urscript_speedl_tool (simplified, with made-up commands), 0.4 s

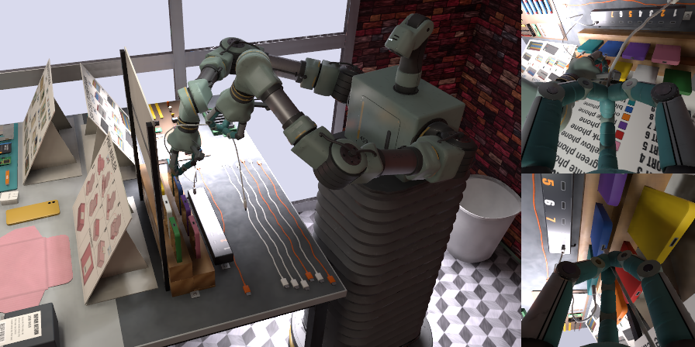R -214 910 1257, -23 97 0, -97 -23 -5, 0, tips 0 -4 146, 7 2 147, -9 6 147. L -76 715 1169, -32 88 35, 63 48 -61, 0, tips 0 7 134, 7 -4 134, -6 -5 134. Base. Camera 1116, 2 59 81, 100 -3 0

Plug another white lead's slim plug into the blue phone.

right: speedl(in_tool([0.000, 0.000, 0.000, 0.00, 0.00, 0.00]), a=5)
right: rq_move(255)
right: set_thumb([0.000, 0.000, 0.000])
right: set_index([0.000, 0.000, 0.000])
right: set_middle([0.000, 0.000, 0.000])
left: speedl(in_tool([0.000, 0.000, 0.000, 0.00, 0.00, 0.00]), a=5)
left: rq_move(255)
left: set_thumb([0.000, 0.000, 0.000])
left: set_index([0.000, 0.000, 0.000])
left: set_middle([0.000, 0.000, 0.000])
set_base([0.000, 0.000, 0.000])
